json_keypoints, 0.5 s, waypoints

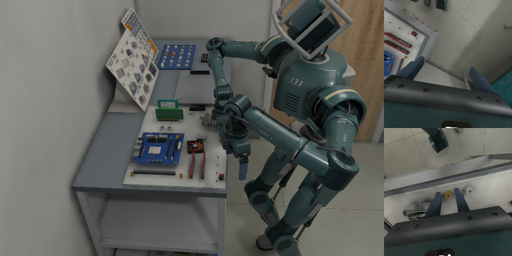R 310 -180 873, 0 -1 -100, 35 94 0, 32. L 413 263 1115, 0 0 -100, 0 100 0, 110. Base. Camera 724 1053 1916, -17 -77 -62, -97 25 -4
{"right": {"points": [309.6, -179.2, 993.4, 301.1, -204.2, 873.5, 318.9, -155.8, 873.2]}, "left": {"points": [413.1, 262.5, 1234.6, 413.0, 327.5, 1114.6, 413.0, 197.5, 1114.6]}, "base": [0.0, 0.0, 0.000]}

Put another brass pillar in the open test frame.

{"right": {"points": [309.5, -179.3, 993.6, 306.4, -189.5, 873.6, 313.3, -170.7, 873.5]}, "left": {"points": [413.0, 262.4, 1234.6, 413.0, 327.4, 1114.6, 413.0, 197.4, 1114.6]}, "base": [-0.2, 0.1, 0.000]}
